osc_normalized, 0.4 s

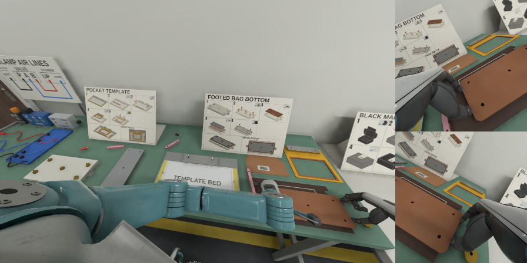R 549 -367 17, -8 30 -95, 94 33 2, 24, tips 15 20 124, 15 74 125, 6 43 75. L 459 -111 16, 12 -28 -95, -94 -33 -2, 24, tips 14 -19 124, 15 -74 125, 6 -44 74. Base. Head 28 41. Camera 132 40 554, 67 36 -65, 47 -88 0

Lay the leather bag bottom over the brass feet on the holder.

[-0.003, 0.005, 0.001, 0.000, 0.000, 0.000, 0.48, 0.000, 0.000, 0.000, 0.000, 0.000, 0.000, 0.000, 0.000, 0.000, 0.008, -0.011, 0.002, -0.008, -0.003, 0.004, 0.49, 0.008, -0.002, -0.001, 0.000, 0.000, 0.000, 0.000, 0.000, 0.000, 0.000, 0.000, 0.000, 0.000, 0.000]
